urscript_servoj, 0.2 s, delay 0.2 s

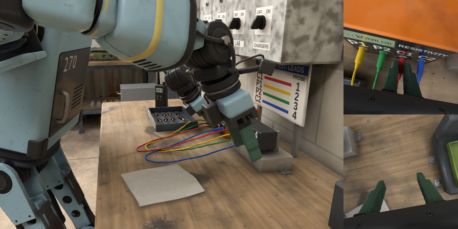R joints 123 62 -120 105 82 -53 32, 533 -347 148, 41 10 -91, 23 -97 0, 60. L joints 105 22 -121 105 44 -71 114, 521 122 41, 58 15 -80, 24 -97 -1, 11. Torso joints 490. Base. Camera 405 -868 363, -3 96 -28, 100 3 0
servoj([2.1403, 1.0833, -2.0971, 1.8257, 1.4267, -0.9238, 0.5590]) # right
rq_move(116) # right
servoj([1.8335, 0.3846, -2.1081, 1.8256, 0.7669, -1.2457, 1.9917]) # left
rq_move(230) # left
set_torso([0.490])
set_base([0.000, 0.000, 0.0000])

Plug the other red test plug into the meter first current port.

servoj([2.1369, 1.0764, -2.0968, 1.8172, 1.4304, -0.9221, 0.5565]) # right
servoj([1.8266, 0.3810, -2.1079, 1.7747, 0.7586, -1.2293, 1.9685]) # left
rq_move(255) # left
